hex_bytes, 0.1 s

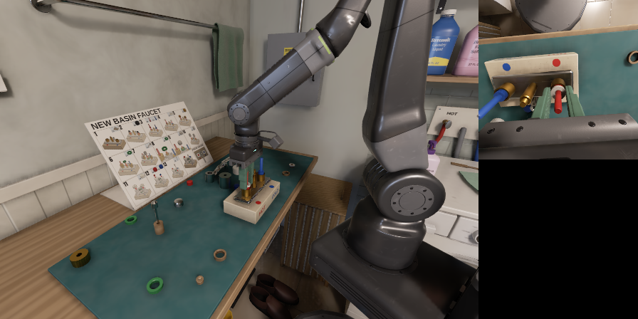R 20 330 552, 0 100 0, -50 0 -86, 24. Base. Camera 441, 0 42 91, 100 0 0

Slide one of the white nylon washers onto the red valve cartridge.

800800800800800800B0A800800800
